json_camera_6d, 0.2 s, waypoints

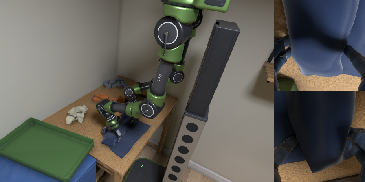R -57 212 1373, -26 78 57, -83 -48 28, 76, tips 0 -47 145, 12 46 146, -12 46 147. L -165 305 1210, -11 85 52, 86 34 -37, 84, tips 0 51 145, 12 -49 147, -12 -49 147. Base. Camera 939, 13 -84 -52
{"right": {"position": [-0.057, 0.212, 1.373], "rotation": [-0.494, 0.401, -0.772, -0.829, -0.484, 0.279], "gripper": 0.076, "thumb": [0.000, -0.047, 0.145], "index": [0.012, 0.046, 0.146], "middle": [-0.012, 0.046, 0.147]}, "left": {"position": [-0.165, 0.305, 1.210], "rotation": [0.493, -0.409, 0.768, 0.863, 0.342, -0.372], "gripper": 0.084, "thumb": [0.000, 0.051, 0.145], "index": [0.012, -0.049, 0.147], "middle": [-0.012, -0.049, 0.147]}, "base": [0.000, 0.000, 0.000]}

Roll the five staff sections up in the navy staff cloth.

{"right": {"position": [-0.054, 0.208, 1.368], "rotation": [-0.494, 0.402, -0.771, -0.819, -0.514, 0.256], "gripper": 0.076, "thumb": [0.000, -0.047, 0.145], "index": [0.012, 0.046, 0.146], "middle": [-0.012, 0.045, 0.146]}, "left": {"position": [-0.162, 0.300, 1.207], "rotation": [0.494, -0.410, 0.767, 0.856, 0.387, -0.344], "gripper": 0.084, "thumb": [0.000, 0.051, 0.145], "index": [0.012, -0.050, 0.147], "middle": [-0.012, -0.049, 0.147]}, "base": [0.000, 0.000, 0.000]}
